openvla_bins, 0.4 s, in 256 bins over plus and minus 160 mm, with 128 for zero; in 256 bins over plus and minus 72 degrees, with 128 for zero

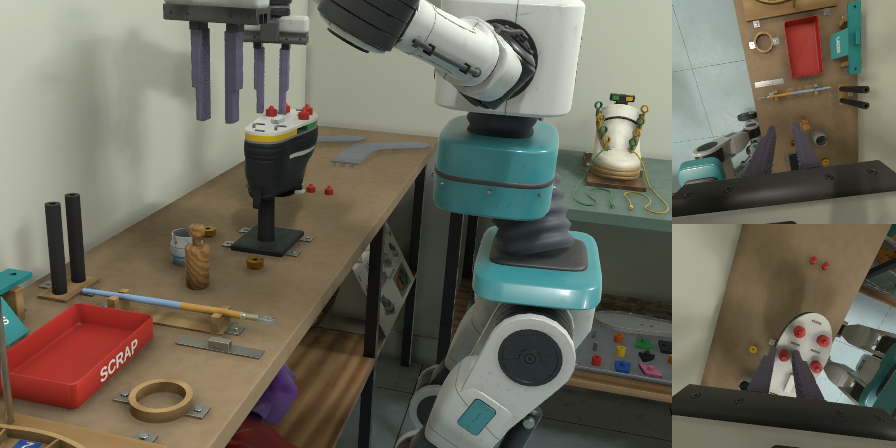R -121 -220 1397, -4 94 33, 100 6 -4, 29. L -159 -150 1003, -4 94 33, -96 -13 25, 30. Base. Camera 485, 4 -95 -32

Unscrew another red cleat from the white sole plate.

128 129 129 128 128 128 1 128 128 128 128 128 128 60 128 128 128
